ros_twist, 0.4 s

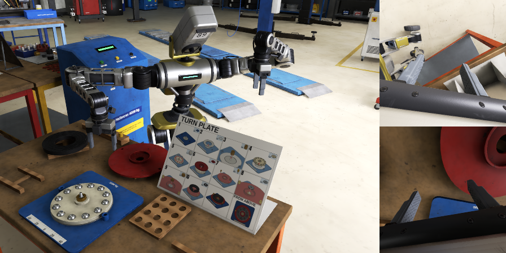R 253 -451 97, 0 0 -100, 54 84 0, 91. L 390 200 317, 0 0 -100, 97 -25 0, 70. Base. Camera 1489 -562 793, -83 34 -45, 37 93 1

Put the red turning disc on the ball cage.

right_twist: {linear: {x: 0.068, y: 0.261, z: -0.005}, angular: {x: 0.00, y: 0.00, z: 0.00}}
right_gripper: {position: 0.110}
left_twist: {linear: {x: 0.000, y: 0.000, z: 0.000}, angular: {x: 0.00, y: 0.00, z: 0.00}}
left_gripper: {position: 0.070}
cmd_vel: {linear: {x: 0.000, y: 0.000}, angular: {z: 0.000}}
